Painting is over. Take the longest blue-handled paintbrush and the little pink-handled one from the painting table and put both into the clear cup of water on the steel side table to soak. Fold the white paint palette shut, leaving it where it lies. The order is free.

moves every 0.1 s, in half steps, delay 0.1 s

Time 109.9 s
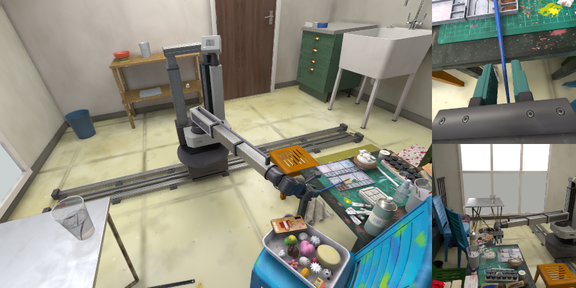C534 R607697429580554525530500405024e555670438

R500510500498500507500
hold
hold
hold
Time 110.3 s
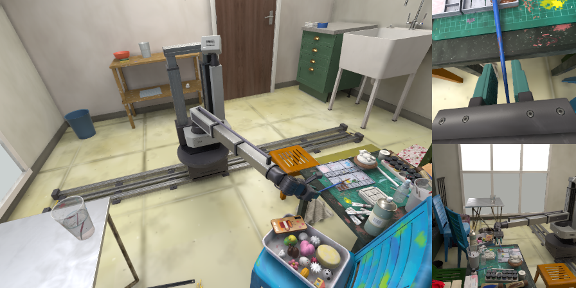C534 R607699429578558524530500405024e556670439

hold
hold
hold
R498500499
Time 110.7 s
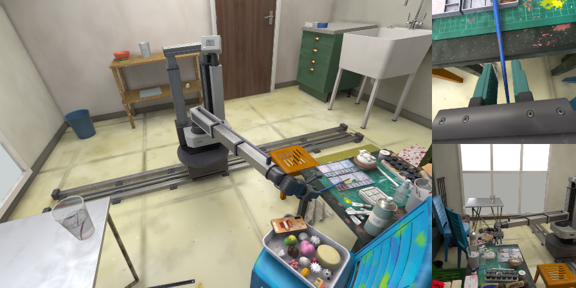C534 R607699429578558524530500405024e556670439

hold
hold
hold
R500500500500500500476
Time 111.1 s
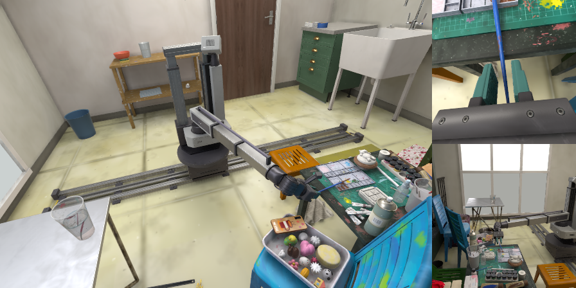C534 R606699429578558524530500405024e556670439

hold
hold
hold
hold
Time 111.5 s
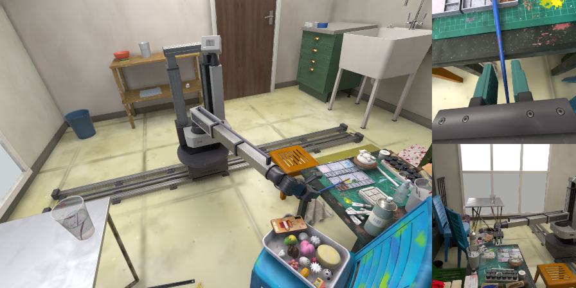C534 R606699429578558524530500405018e556670439

hold
hold
hold
hold
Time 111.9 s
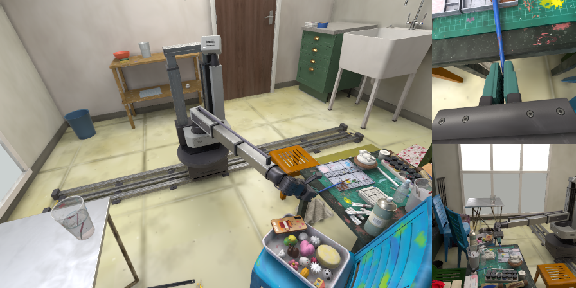C534 R606699429578558524530500405005e556670439

hold
R500498500
R500494500e502492499
R500484500e502484499
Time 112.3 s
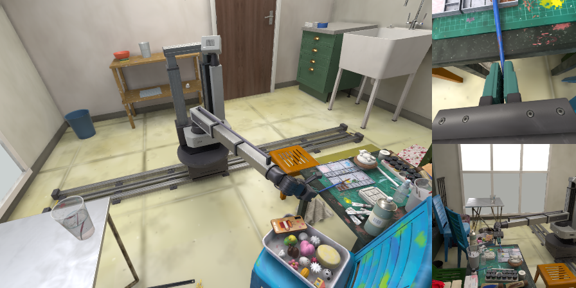C534 R606699429578558524530500405005e556670439

R500474500e502474499
R500466500e502466499
R500460500e502460499
R500452500e499456498
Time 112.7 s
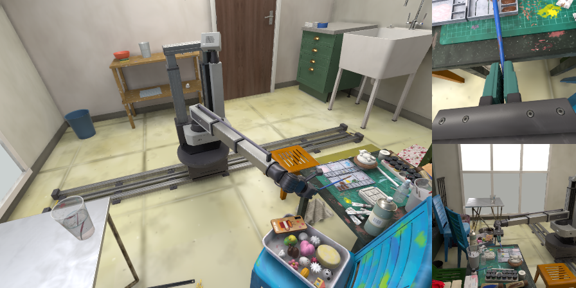C534 R606693429578558524530500405005e556666439

R500444500e498454499
R500440500e498452499
R500442500e498454499
R500444500e499454498
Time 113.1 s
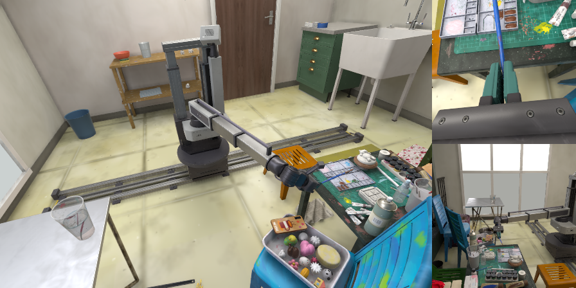C534 R606683429579556525530500405005e555656438

R500446500e500454500
R500444500e500452500
R500446500e500452500
R500446500e500452500
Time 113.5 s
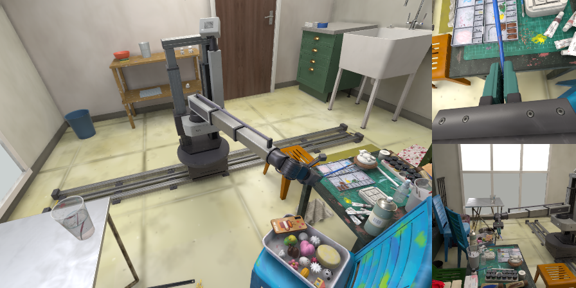C534 R606672429579556525530500405005e555646438

R500446500e500452500
R500446500e500454500
R500444500e500452500
R500444500e500452500
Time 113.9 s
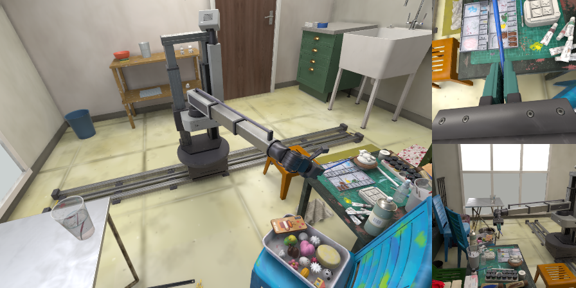C534 R606662429579556525530500405005e555636438

R500444500e500454500
R500446500e500454500
R500446500e500454500
R500446500e500452500
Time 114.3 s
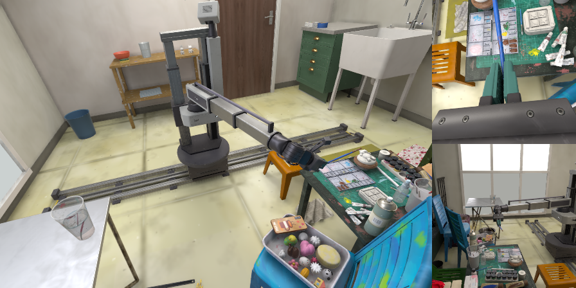C534 R606652429579556525530500405005e555626438

R500446500e500452500
R500444500e500452500
R500446500e500452500
R500446500e500454500
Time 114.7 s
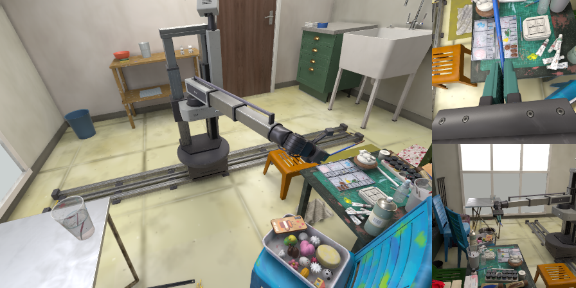C534 R606642429579556525530500405005e555616438

R500444500e500454500
R500448500e500454500
R500446500e500452500
R501446502e502452499
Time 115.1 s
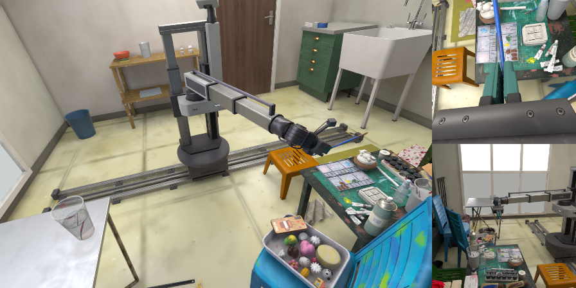C534 R606633429579556525530500405005e555606438

R500448500e502454499
R500452500e502452499
R500460500e504456499
R500472500e504468499
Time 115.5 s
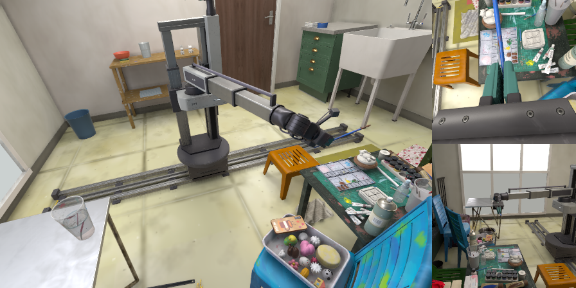C534 R606623429578557524530500405005e555596439

R500482500e502480499
R500492500
hold
hold
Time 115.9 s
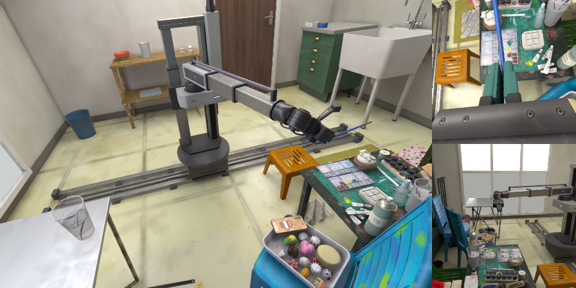C534 R606620429578558524530500405005e556592439

R488504489497504503500
R474510476491510505500
R448518457480518510500
R426526438472526517500
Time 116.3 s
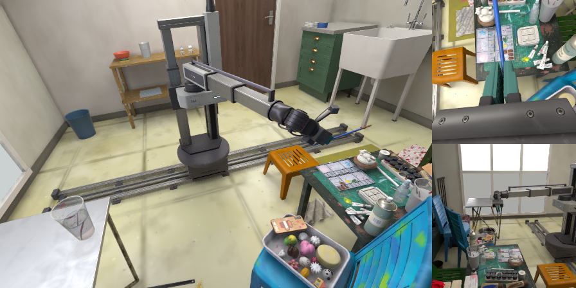C534 R603621426578560518525497403005e554592438

R398530421463532523500
R379530414456532527500
R367526416451532533500
R364520419452528535500
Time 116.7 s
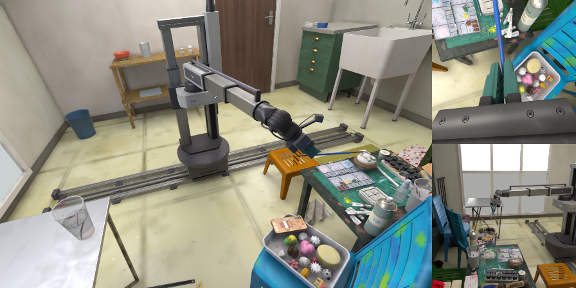C534 R582627410568572485508473404005e540591439

R359510422450526537500
R357500429449522540500
R354490434450520542500
R354482440451516546500
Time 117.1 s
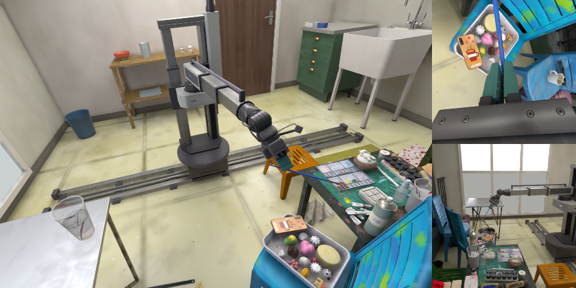C534 R554628395543575450504443418005e525591442

R351474447452512549500
R354464455454510551500
R353458461455508555500
R353452468459506558500
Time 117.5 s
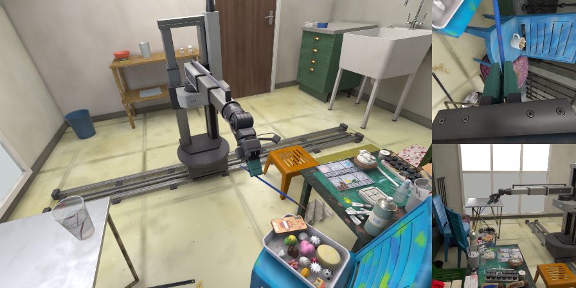C534 R524623384515564424521423439005e511591444

R356450477463506561500
R360450484468506561500
R359448489473506566500
R357448496478508567500
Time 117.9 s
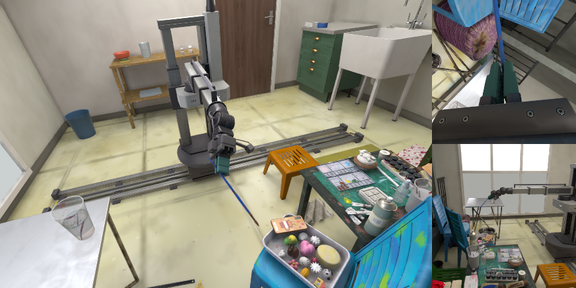C534 R495613379489544411552426457005e497591447

R355450503484512567500
R354452507488516566500
R353454511494520564500
R351452516497526561500
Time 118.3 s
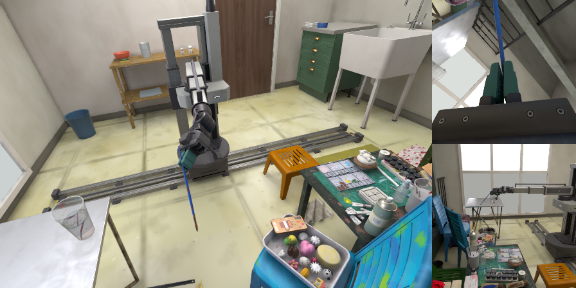C534 R466603379466525409577452458005e481591448

R350454521498530557500
R351454525499532552500
R350456529501532546500
R355460532501534539500
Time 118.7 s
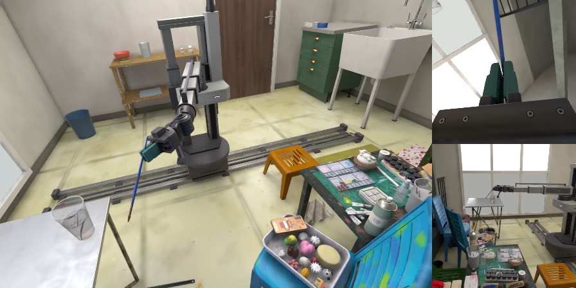C534 R436595383443507418580482443005e465591448

R359466532501532531500
R373474529501528525500
R398482523500520515500
R428490517500516508500
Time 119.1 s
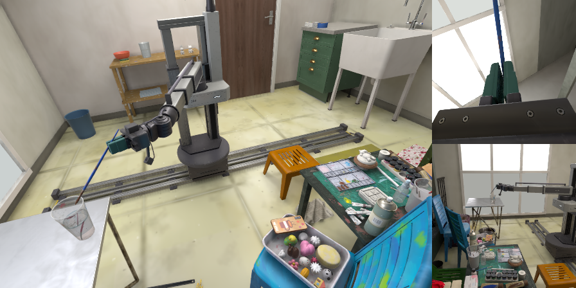C534 R409589389428494431569499428005e448591448

R462496511
R487498504501504502500
hold
hold
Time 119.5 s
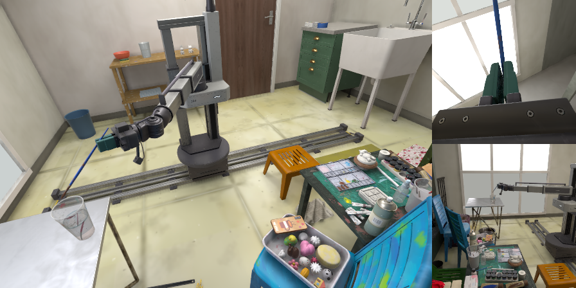C534 R402588391425492435565500424005e442591447

R497506497501500498500
R492514494505500494500
R484526488509500489500
R478536481512500484500
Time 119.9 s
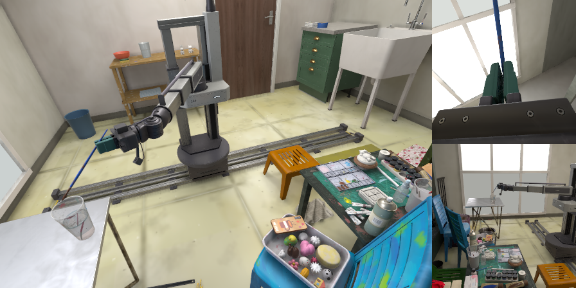C534 R401589390424496435565500424005e441591447

R469542473515500481500
R464544469517500480500
R461546467517500480500
R461546467517500480500
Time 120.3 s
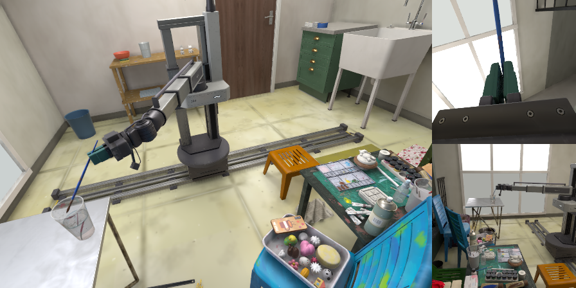C534 R395597384425512435565500424005e436591441

R464546469517500480500
R467544472517500480500
R470540475515500481500
R475534480514500483500
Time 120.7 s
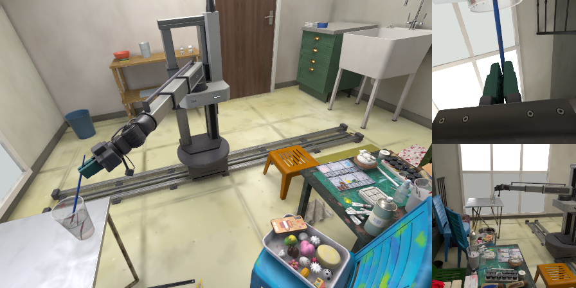C534 R387606378428530438565500424005e428592434

R480528483513500486500
R485524486511500486500
R486522489509500489500
R487520491507500490500
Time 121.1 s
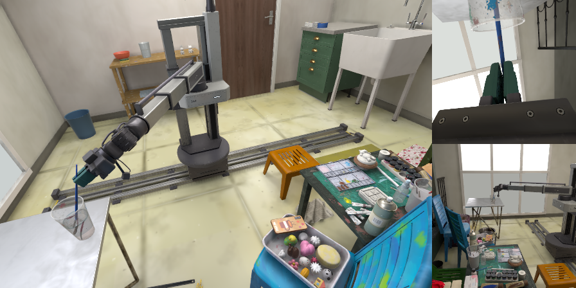C534 R384612375431542441565500424005e423592428

R490516493506500492500
R492512494505500494500
R497506497503500497500
hold
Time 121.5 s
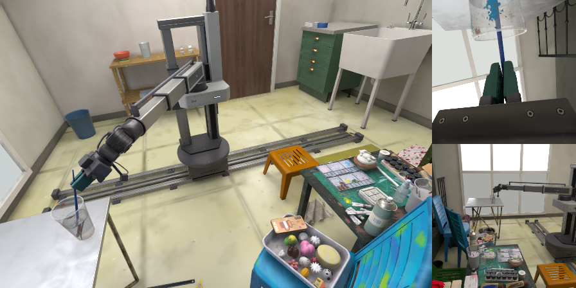C534 R382615373433548443565500424005e420592426

hold
R500500500500500500525
hold
hold
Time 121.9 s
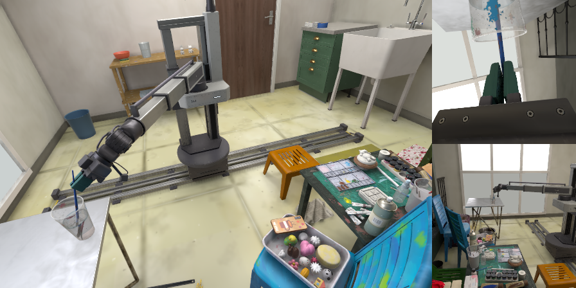C534 R382615373433548443565500424005e420592425

hold
hold
hold
hold
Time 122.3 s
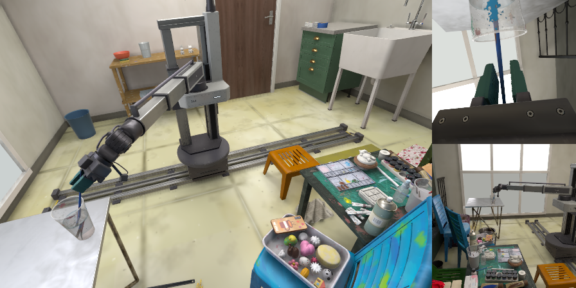C534 R382615373433548443565500424025e420592425

hold
hold
hold
R508500506
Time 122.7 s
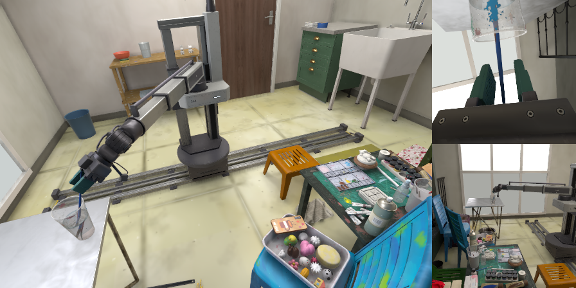C534 R382615373433548443565500424030e420592425

R518500513
R535500527
R547500540
R561500553
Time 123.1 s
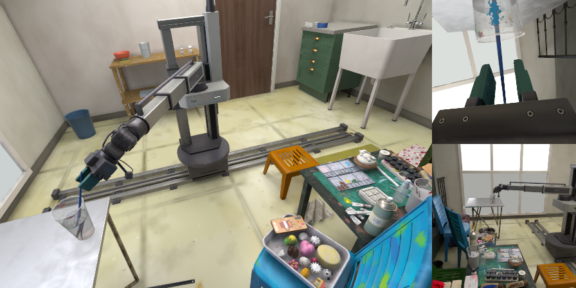C534 R386615377433548443565500424030e423592428

R571500557
R579506550500500494500
R586512539498500486500
R599524517497500474500
